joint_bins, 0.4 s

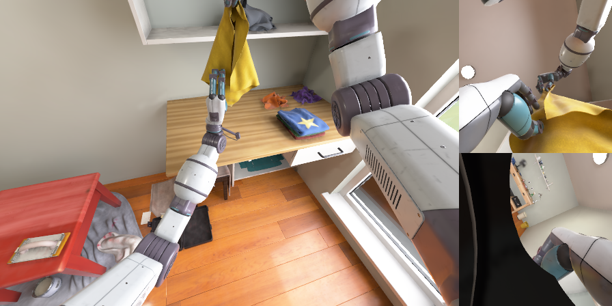R joints 112 14 -25 75 90 -98 -63, 812 2 1345, 40 36 -84, -39 90 20, 0, tips 20 43 154, 29 59 154, 5 58 153. L joints 57 4 -23 88 20 54 -19, 818 30 1136, 79 -10 60, 60 -9 -80, 27, tips 22 -32 153, 30 -81 154, 6 -78 155. Torso joints 399. Base. Head 0 46. Camera 229 0 1351, 69 0 -72, 0 -100 0

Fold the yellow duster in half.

128 128 128 128 128 128 128 0 128 128 128 128 128 128 128 128 128 128 128 128 128 128 128 128 30 128 124 128 128 132 128 128 133 128 128 128 128 128 128 128
